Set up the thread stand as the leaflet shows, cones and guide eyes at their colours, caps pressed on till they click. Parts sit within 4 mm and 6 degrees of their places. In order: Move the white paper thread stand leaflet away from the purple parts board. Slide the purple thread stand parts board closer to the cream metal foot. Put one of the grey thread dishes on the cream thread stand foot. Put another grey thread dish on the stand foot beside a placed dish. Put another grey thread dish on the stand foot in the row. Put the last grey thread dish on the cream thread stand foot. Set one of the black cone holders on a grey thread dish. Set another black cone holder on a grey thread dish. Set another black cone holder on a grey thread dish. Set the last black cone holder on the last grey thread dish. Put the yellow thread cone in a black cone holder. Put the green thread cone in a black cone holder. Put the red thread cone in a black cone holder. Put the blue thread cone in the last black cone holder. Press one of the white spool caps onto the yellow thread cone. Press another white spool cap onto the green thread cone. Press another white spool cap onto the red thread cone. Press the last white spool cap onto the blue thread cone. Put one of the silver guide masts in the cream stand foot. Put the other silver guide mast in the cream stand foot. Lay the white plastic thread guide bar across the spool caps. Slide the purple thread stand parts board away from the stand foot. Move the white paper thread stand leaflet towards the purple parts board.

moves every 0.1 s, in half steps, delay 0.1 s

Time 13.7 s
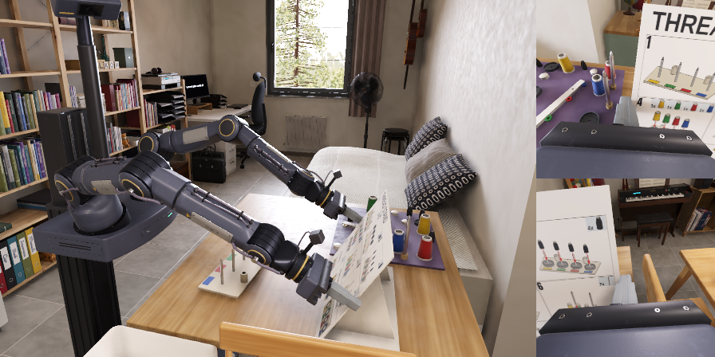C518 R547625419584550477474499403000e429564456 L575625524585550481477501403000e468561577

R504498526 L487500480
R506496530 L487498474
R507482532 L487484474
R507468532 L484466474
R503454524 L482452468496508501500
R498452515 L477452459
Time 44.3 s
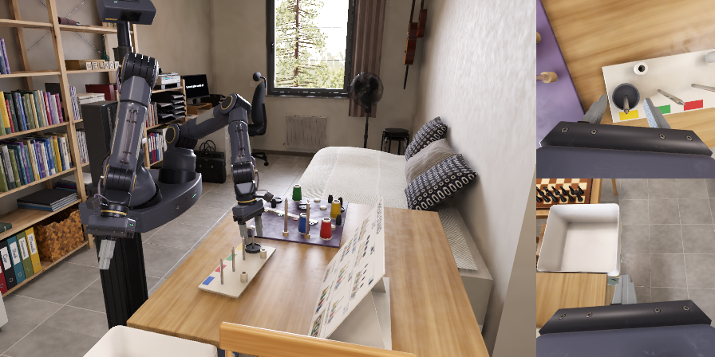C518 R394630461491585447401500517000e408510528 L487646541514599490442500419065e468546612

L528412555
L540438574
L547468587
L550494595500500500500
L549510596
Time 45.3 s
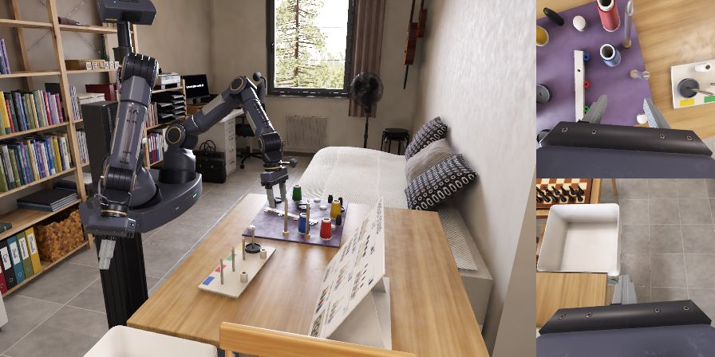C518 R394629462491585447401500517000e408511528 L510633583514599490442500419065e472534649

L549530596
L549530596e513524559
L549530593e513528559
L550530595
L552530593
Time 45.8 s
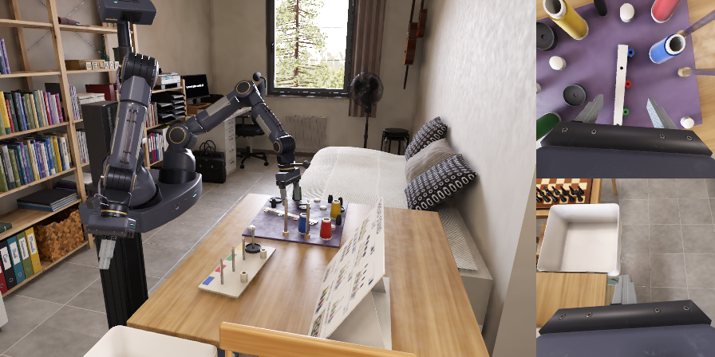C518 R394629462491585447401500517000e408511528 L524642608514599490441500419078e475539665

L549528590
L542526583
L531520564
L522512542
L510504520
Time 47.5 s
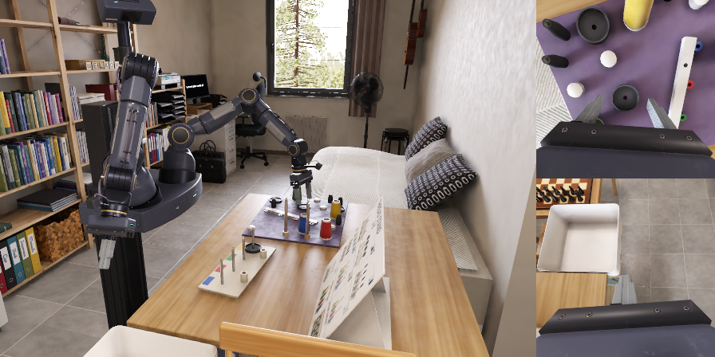C518 R394629462491585447401500517000e408510528 L538651633514599490442500419078e478548677

L500524500
L497514500
hold
hold
L499498501500500500467
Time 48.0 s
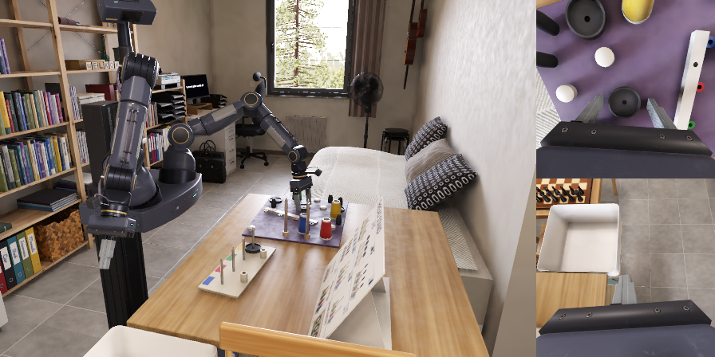C518 R394629462491585447401500517000e408510528 L537657633514599490441500419078e479552676

hold
hold
hold
hold
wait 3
L496478498e494492508
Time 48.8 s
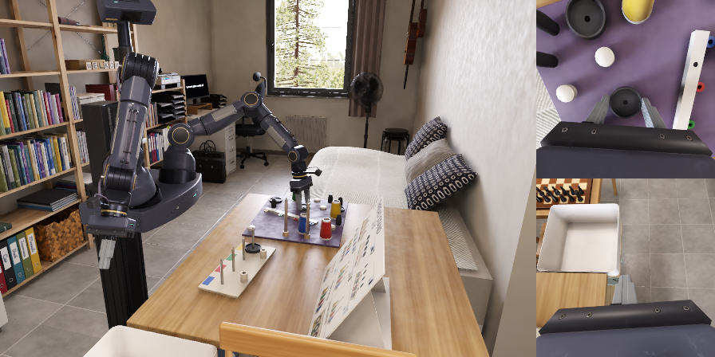C518 R394629462491585447401500517000e408510528 L538657633514599490442500419056e479552676

L489458491500502500500
L469454474500506500500
L446464452500508500500
L431470438500508500500
L424476434500508500500
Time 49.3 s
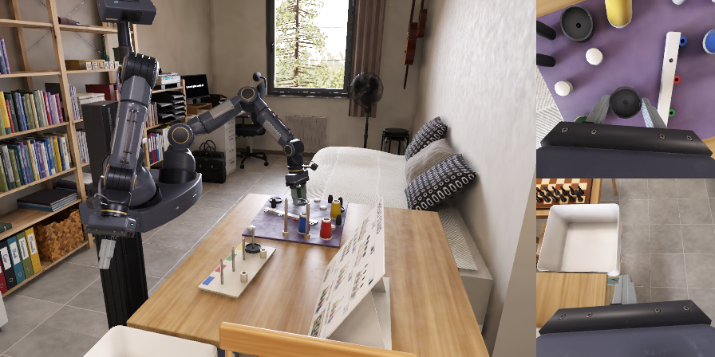C518 R394629462491585447401500517000e408510528 L531649627514598489439500421056e476544675

L420478429500508500500
L421478431500506500500
L422478428499508501500e488474463
L423478424499508501500e489480461
L429478421500508500500e492482453
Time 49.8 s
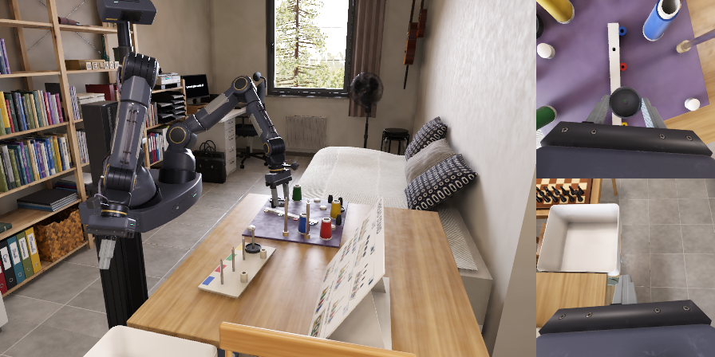C518 R394629462491585447401500517000e408511528 L510643608513598488433500426056e472534665

L436478420500508500500
L438480413500508500500
L444482411500508500500
L452482406499508501500
L460482404499508501500
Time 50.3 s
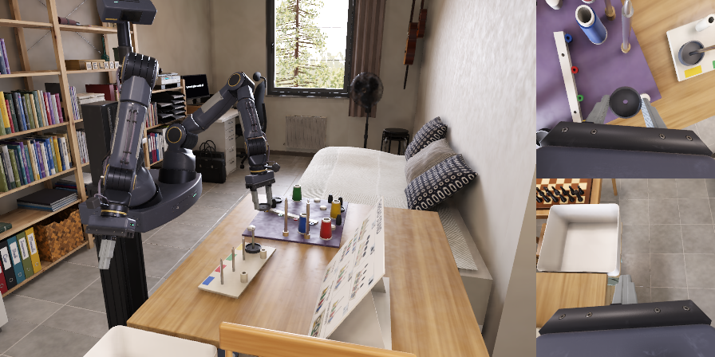C518 R394629462491585447401500517000e408511528 L493637584512598488428500431056e469530650

L467484401500508500500e502520431
L474484400500508500500e502526431
L478486396499508499500e500530425
L481486396499508499500
L485488397499510499500
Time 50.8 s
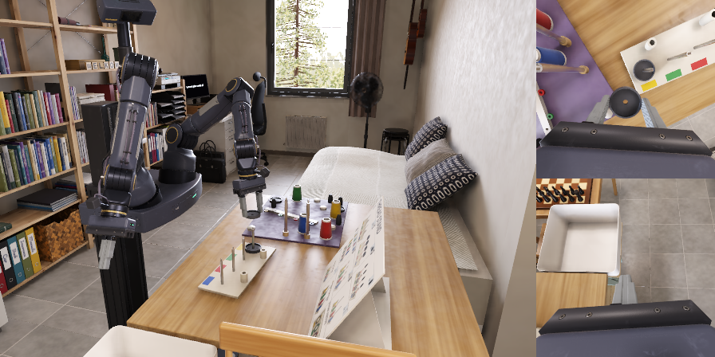C518 R394629462491585447401500517000e408511528 L485633556511599487423500436056e469535630

L485490397497510500500
L484496401499508501500
L483500410500506500500
L485504433499504499500
L489508461
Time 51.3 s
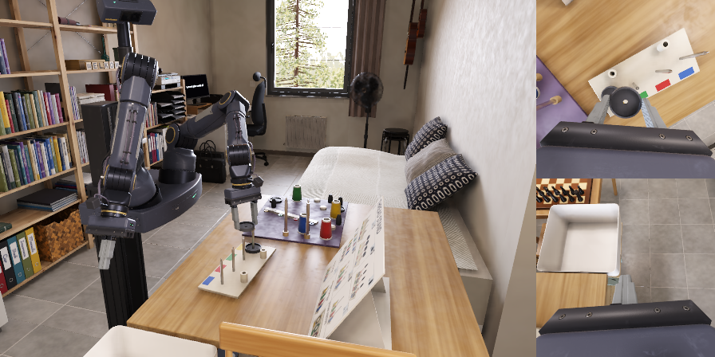C518 R394630461491585447401500517000e408511528 L481632528509599486418500443056e465546609

L495506486
hold
hold
L500498503
hold
hold
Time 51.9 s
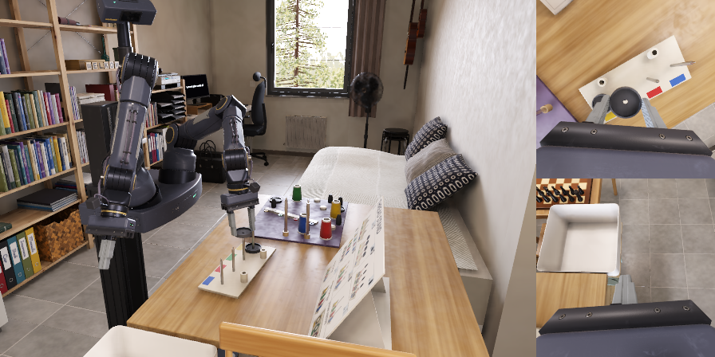C518 R394630461491585447401500517000e408511528 L480633523510598485418500443056e463549604

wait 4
L498498504
hold
hold
L500498503
hold
L500500503
L499508501
L499518501
L499520501
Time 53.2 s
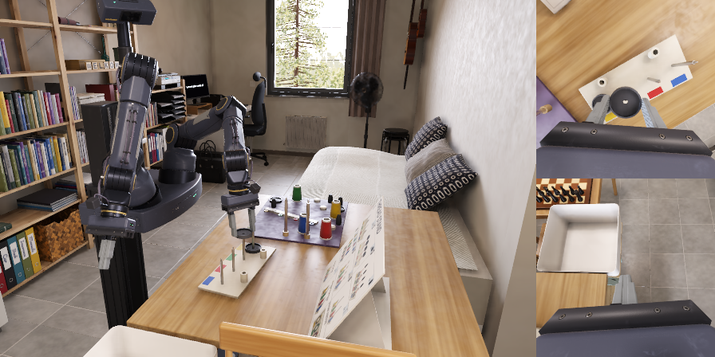C518 R394630461491585447401500517000e408511528 L480635523510598485418500443056e464549604

L497516503
L498508504
hold
hold
L499514501
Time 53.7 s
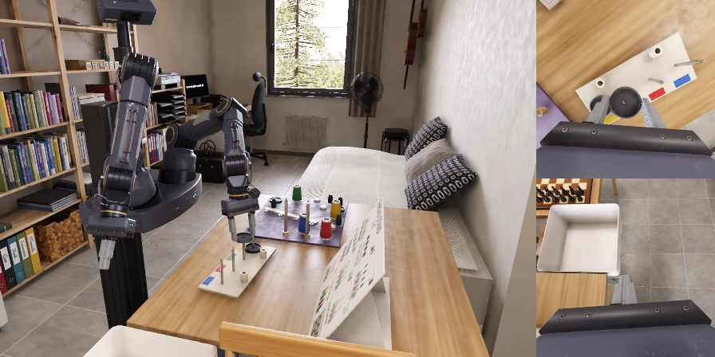C518 R394630461491585447401500517000e408511528 L480638523510598485418500443056e464551604

L499530501e507524493
L497546503
L500558503
L498558504
L498548504
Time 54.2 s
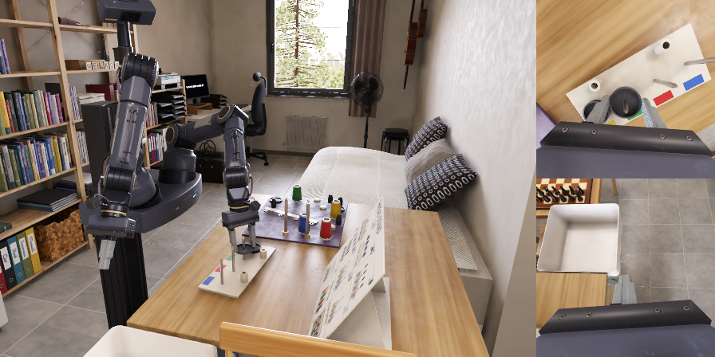C518 R394630461491585447401500517000e408511528 L480650523510598485418500443056e465557602

L498534504
L499522501501500501510
L499508501500500500509
hold
L498498504
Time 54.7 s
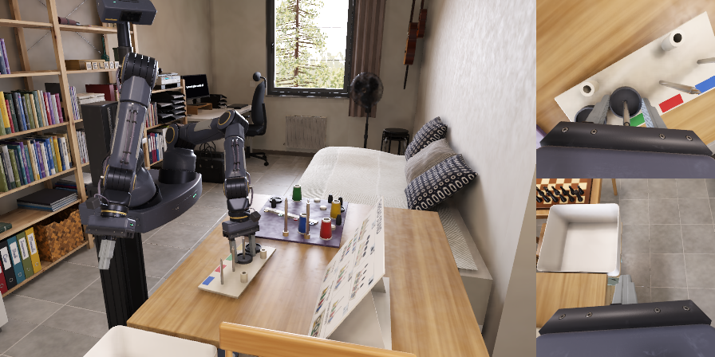C518 R394630461491585447401500517000e408511528 L480657523510598485418500443056e466561600

hold
hold
hold
L499498501
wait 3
L500478503
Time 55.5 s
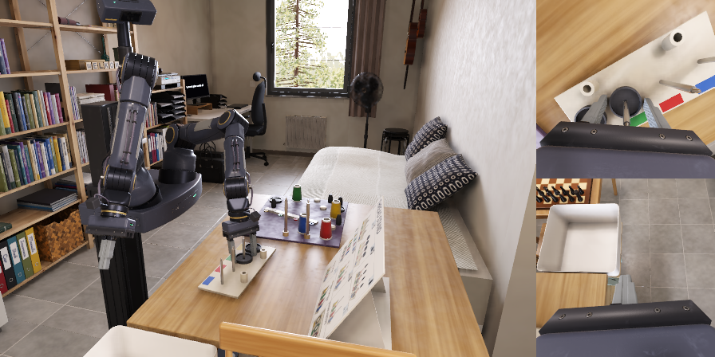C518 R394630461491585447401500517000e408511528 L480657523510598485418500443065e466561600

L501452504
L507426510
L510414518
L514420528e510460534
L515438538
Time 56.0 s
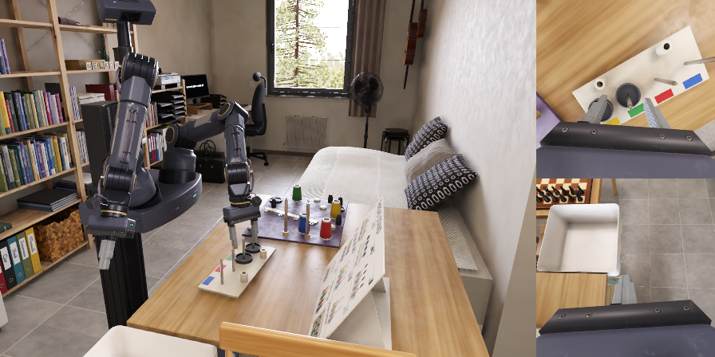C518 R394630461491585447401500517000e408511528 L481642525510598485418500443065e465552604

L518456562
L520474587
L520488600
L520498603
L520504603e516476580
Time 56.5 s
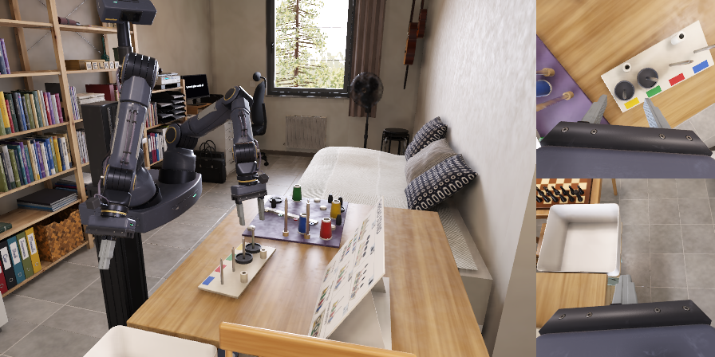C518 R394630462491585447401500517000e408511528 L486632543510598485418500443065e469540622

L522506604e513480580
L519508602e507482577
L517510603
L517514603
L519514604
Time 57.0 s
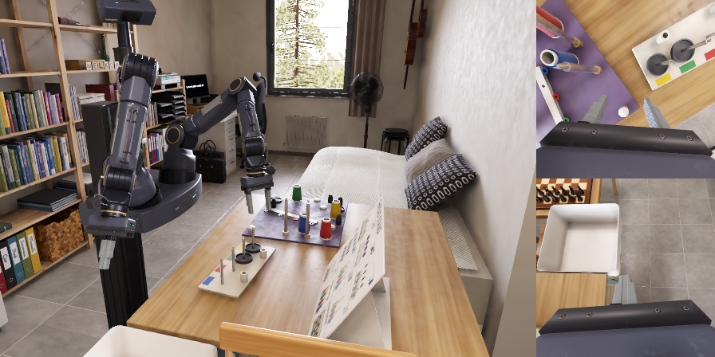C518 R394630462491585447401500517000e408511528 L492635571510598485418500443065e472534643

L519514604
L519516604
L517516603e494498570
L517516603503500500513e492502572
L518518600e487502566
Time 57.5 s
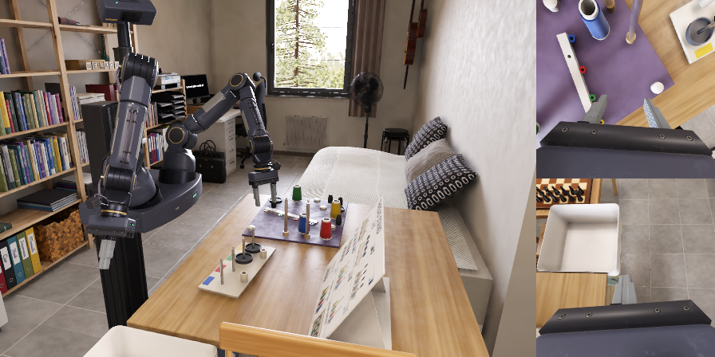C518 R394629462491585447401500517000e408511528 L497639599510598485418500443065e469531664

L517520603500500500500
L519520604
L516518601
L516518601
L518520600
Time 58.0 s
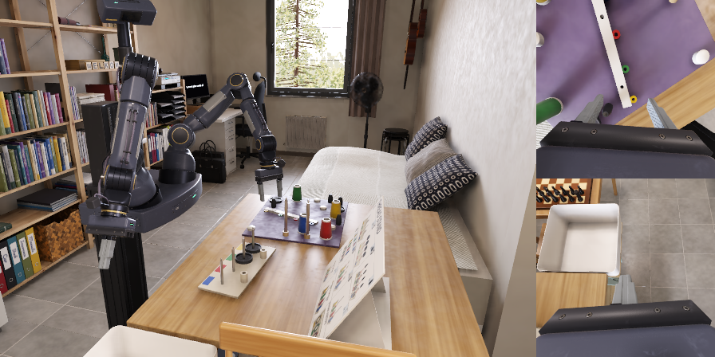C518 R394629462491585447401500517000e408511528 L502644626510598485418500443078e465532681

L518518597
L515516591
L511512569
L506508543e493514528
L503502519
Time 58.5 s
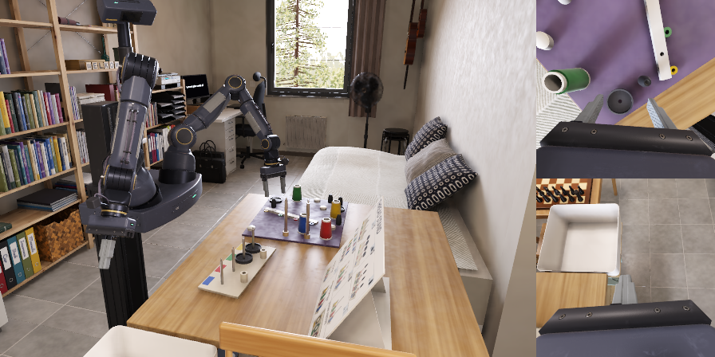C518 R394629462491585447401500517000e408511528 L507649651510598485418500443078e460535695

L500500506
hold
hold
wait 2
L499500499
hold
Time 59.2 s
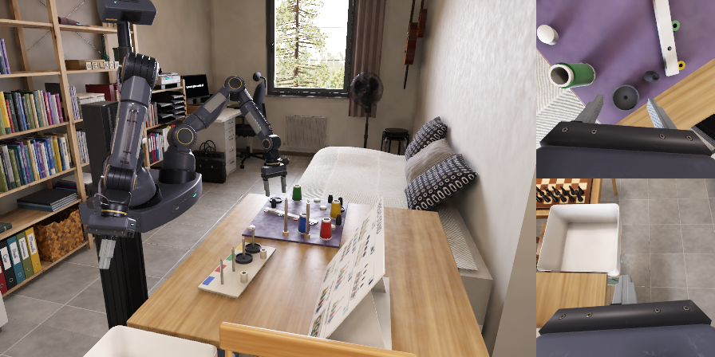C518 R394629462491585447401500517000e408511528 L507650653510598486418500443078e459536697

hold
L497498500
hold
L497500500
L499514501
L499528501
L499532501
L499524501
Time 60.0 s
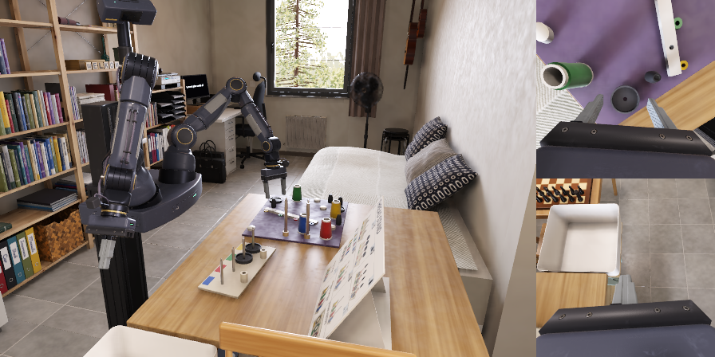C518 R394629462491585447401500517000e408511528 L507653653510599486418500443078e461538696

L497514503
hold
L499498499
L499498499500500500467
hold
hold
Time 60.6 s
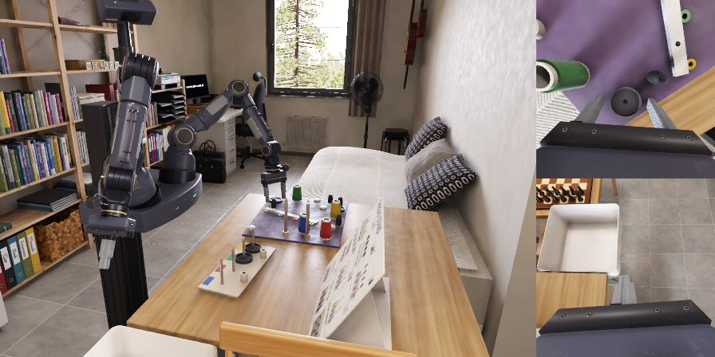C518 R394629462491585447401500517000e408511528 L507657653510599486418500443078e463540696

hold
hold
hold
hold
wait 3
L499476499
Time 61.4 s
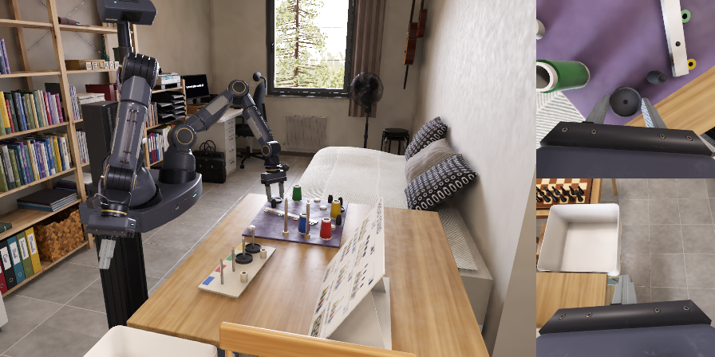C518 R394629462491585447401500517000e408511528 L507657653510599486418500443057e463540696

L497450494
L491430475
L486424451
L480438424
L477462405
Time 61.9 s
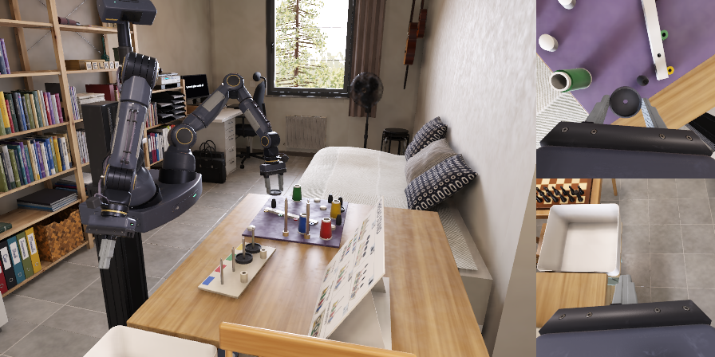C518 R394629462491585447401500517000e408511528 L506644648510598486418500443057e458532693

L474480397e522492450
L473484392
L471486394
L473486395
L474486397
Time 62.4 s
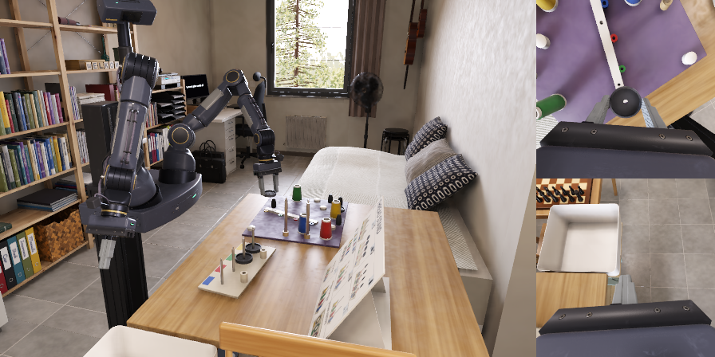C518 R394629462491585447401500517000e408511528 L499637620510599486418500443057e463528678

L474488397
L474486397e522508432
L474486397e521512430
L473486398e515512427
L471486394
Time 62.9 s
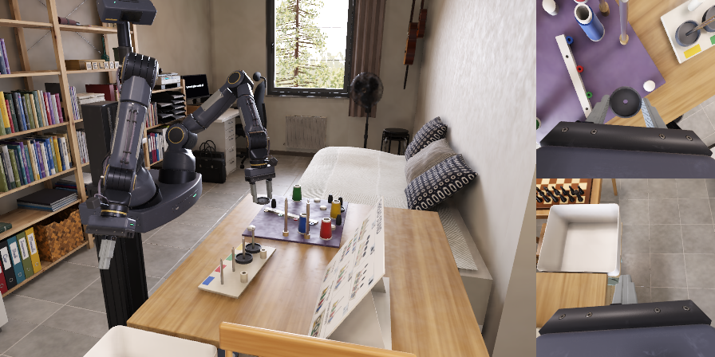C518 R394629462491585447401500517000e408511528 L493634591510599486418500443057e468529659

L474486397
L474488397
L475488398
L474488400
L473490398e496530420
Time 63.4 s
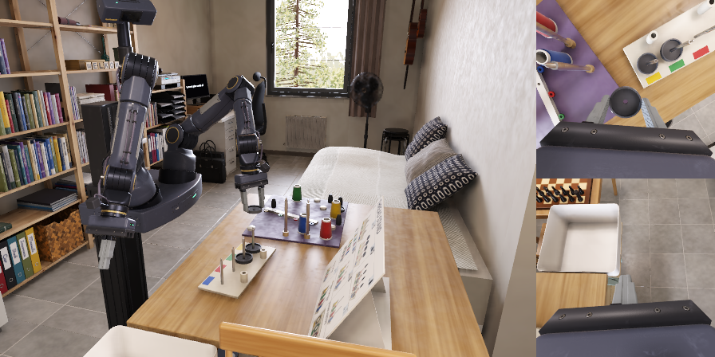C518 R394629462491585447401500517000e408511528 L486631562510599486418500443057e470533637

L474492397
L474492397
L474494400
L474496400
L474500397
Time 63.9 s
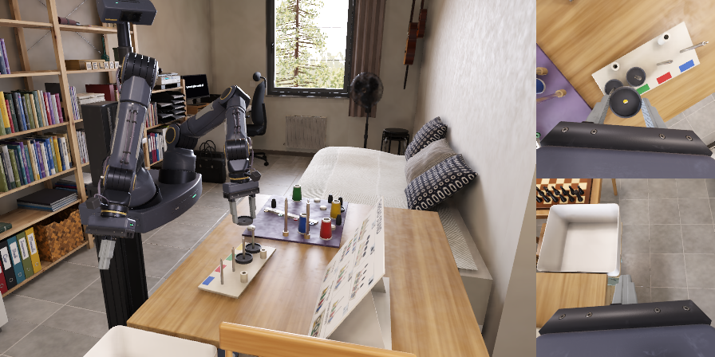C518 R394630461491585447401500517000e408511528 L479629533509599486418500443057e466542613

L475506398
L479514411
L485518438
L489520464
L496512487
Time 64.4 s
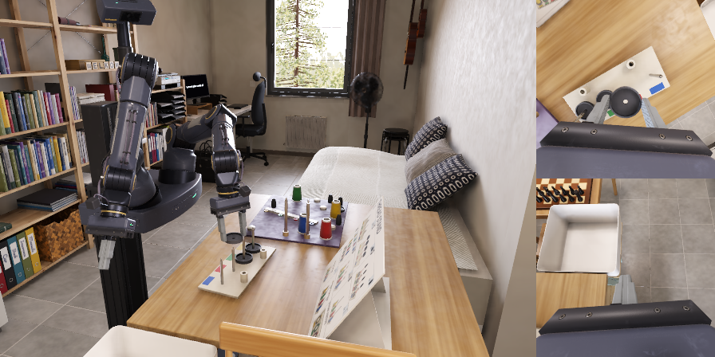C518 R394630461491585447401500517000e408511528 L473632508509599486418500443057e455557591

hold
hold
hold
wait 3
L498496504
hold
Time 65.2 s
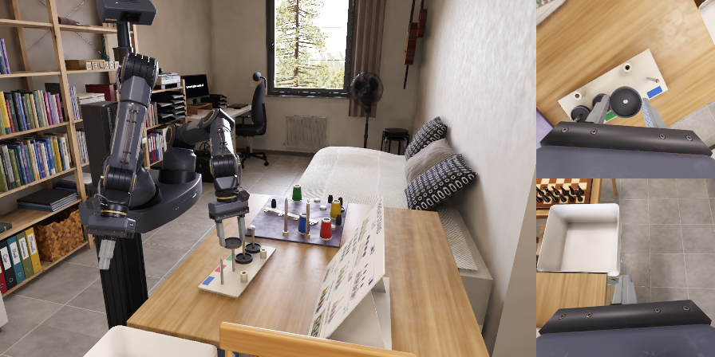C518 R394630461491585447401500517000e408511528 L473633506510598486418500443057e454559590

hold
hold
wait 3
L500510503
L499520501
L499522501
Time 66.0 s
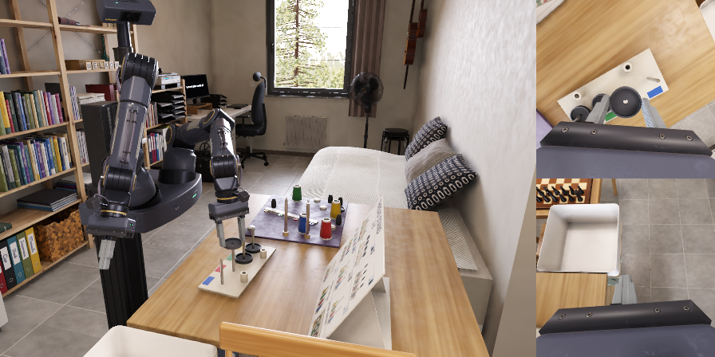C518 R394630461491585447401500517000e408511528 L473635506510599486418500443057e454559590

L499516501e506516497
L500508503
hold
L497498503
hold
L497500503
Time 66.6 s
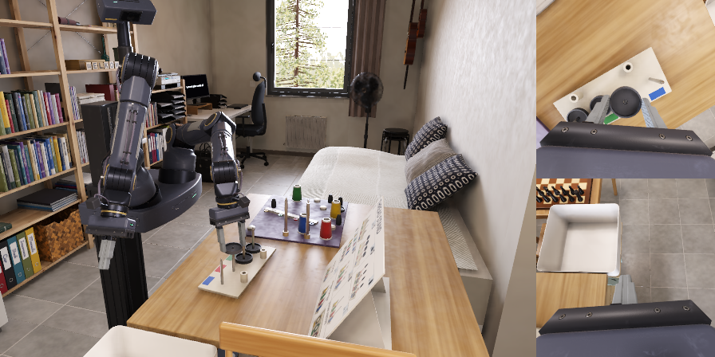C518 R394630461491585447401500517000e408510528 L473638506510598486418500443057e455562589

L497512503
L497528503
L497546503
L497560503
L498558504
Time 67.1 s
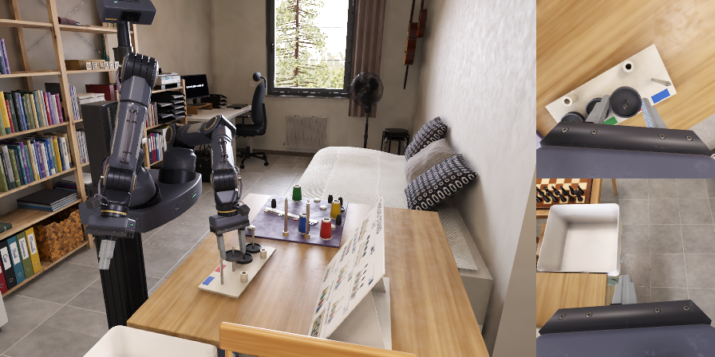C518 R394630461491585447401500517000e408510528 L473646505510598486418500443057e455565589

L498550504
L498536504
L497520503500500500510
L497508503500500500508
hold
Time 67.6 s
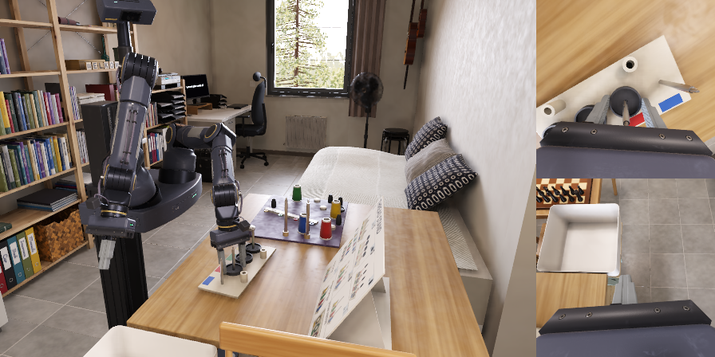C518 R394630461491585447401500517000e408510528 L473656505510598485418500443057e455571587

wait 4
L500498503
hold
hold
L500476503
L501450504499500499500
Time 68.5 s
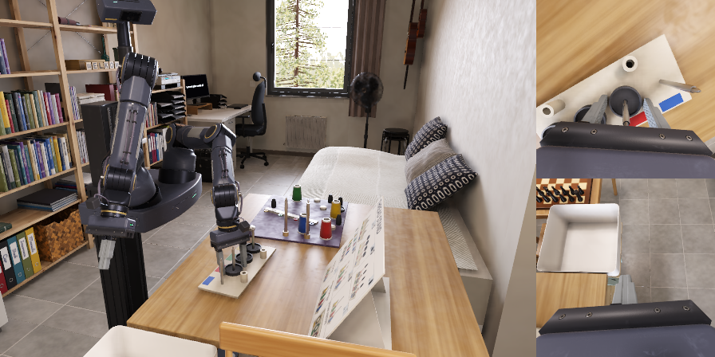C518 R394630461491585447401500517000e408510528 L473657506510598486418500443065e455571587

L506424513497500497500
L510410523497500497500e518440535
L518406532496500498500e523436544
L525412542496500498500e523436549
L540430556
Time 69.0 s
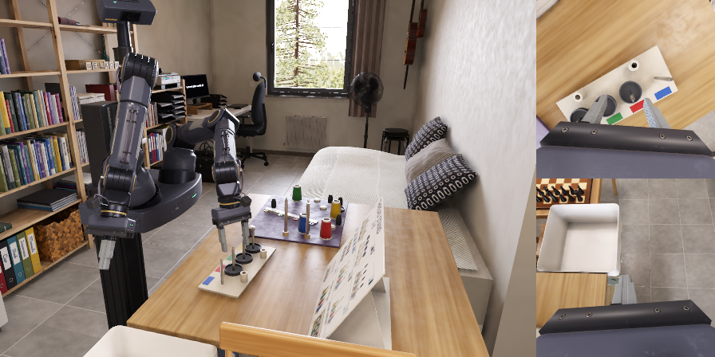C518 R394630462491585447401500517000e408511528 L475637510512598483418500443065e458557594

L552446569499500499500
L561458577497500497500
L565468581496500498500
L564476580496500498500
L565478581496500496500e530480578
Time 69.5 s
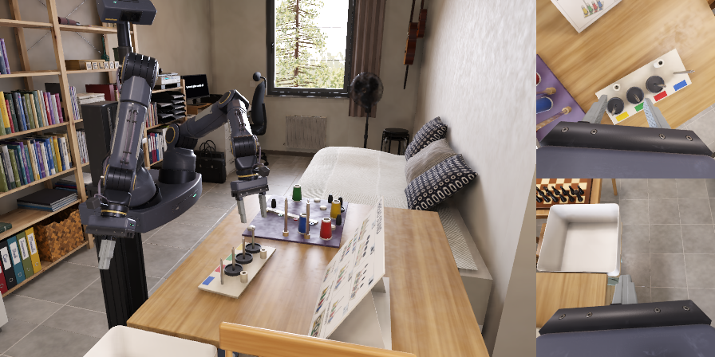C518 R394630462491585447401500517000e408511528 L490623528514597480418500443065e467543613

L564482580496500496500
L568482581494500497500
L569484583496500498500
L569488583496500498500
L568490581497500497500
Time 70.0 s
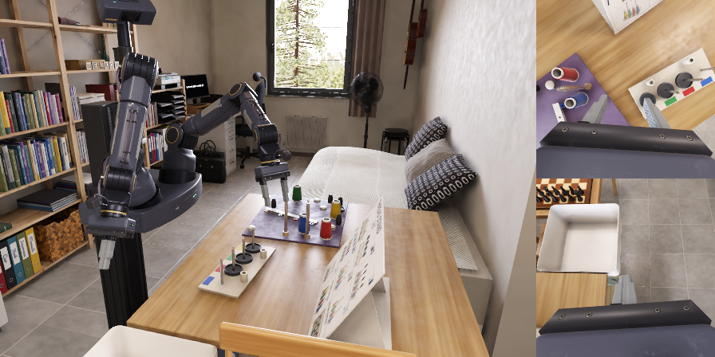C518 R394629462491585447401500517000e408511528 L509618550517596476418500443065e473539634

L567490583497500497500
L567492580494500497500
L569494583494500497500e514514563
L569496583497500497500e513520559
L568498581497500497500
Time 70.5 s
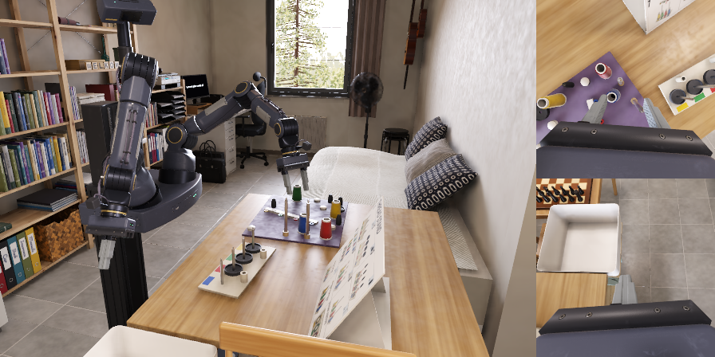C518 R394629462491585447401500517000e408511528 L528616572519594472417500444065e476539652

L567502580494500497500
L565506578494500497500
L565512581496500496500
L567516583496500496513
L567522580494500497500
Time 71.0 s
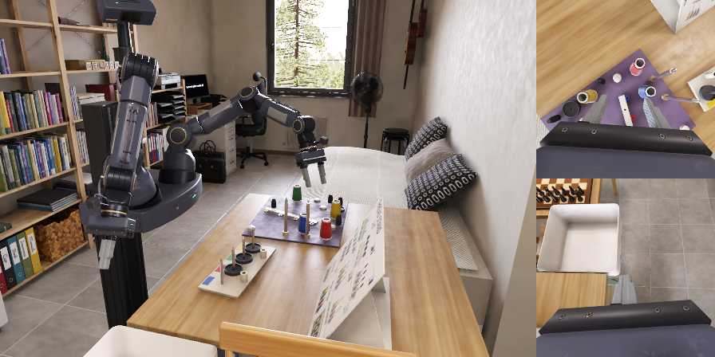C518 R394629462491585447401500517000e408511528 L546618594521592468417500444065e479546665

L564528577494500497500
L560538575496498496500e517556528
L559548574496498496500
L553558568496500496500
L547566558496500496500
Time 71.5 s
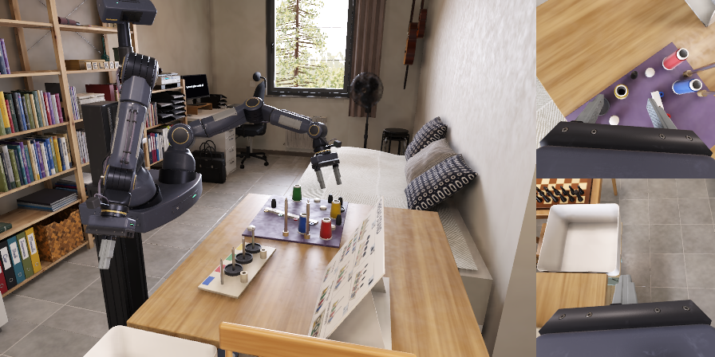C518 R394629462491585447401500517000e408511528 L564627615524590464417500444078e483559673

L537576550
L528578540497500497500
L517560525497500497500
L508540515
L503518506
